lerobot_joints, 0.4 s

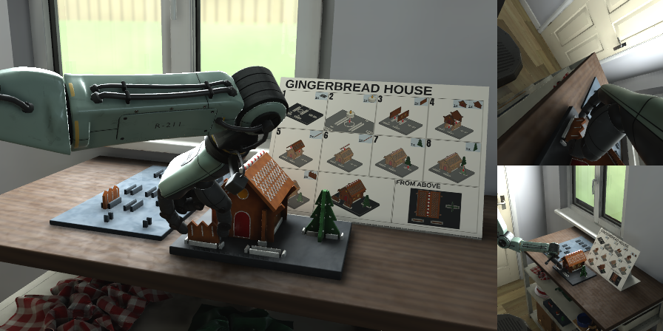R joints 47 12 79 40 -100 -143, 482 -228 48, 44 -6 -89, -1 100 -7, 31, tips 19 22 149, 20 90 150, 8 54 76, -13 51 67. Torso joints 837. Base. Camera -195 -501 351, 93 27 -26, 28 -96 2
{"j1.pos": 46.6, "j2.pos": 12.0, "j3.pos": 79.2, "j4.pos": 40.1, "j5.pos": -100.2, "j6.pos": -142.7, "grip.pos": 27, "thumb_x.pos": 19.1, "thumb_y.pos": 22.1, "thumb_z.pos": 148.9, "index_x.pos": 19.6, "index_y.pos": 90.2, "index_z.pos": 149.9, "middle_x.pos": 8.1, "middle_y.pos": 53.6, "middle_z.pos": 76.1, "ring_x.pos": -13.4, "ring_y.pos": 51.5, "ring_z.pos": 67.1, "t1.pos": 836.7, "forward.pos": 0.0, "left.pos": 0.0, "turn_left.pos": 0.0}

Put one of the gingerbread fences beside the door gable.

{"j1.pos": 48.1, "j2.pos": 14.2, "j3.pos": 73.8, "j4.pos": 43.0, "j5.pos": -101.1, "j6.pos": -144.0, "grip.pos": 14, "thumb_x.pos": 20.5, "thumb_y.pos": 32.2, "thumb_z.pos": 147.4, "index_x.pos": 20.6, "index_y.pos": 80.8, "index_z.pos": 148.7, "middle_x.pos": 8.1, "middle_y.pos": 53.6, "middle_z.pos": 76.0, "ring_x.pos": -13.4, "ring_y.pos": 50.6, "ring_z.pos": 67.6, "t1.pos": 836.6, "forward.pos": 0.2, "left.pos": 0.0, "turn_left.pos": 0.0}
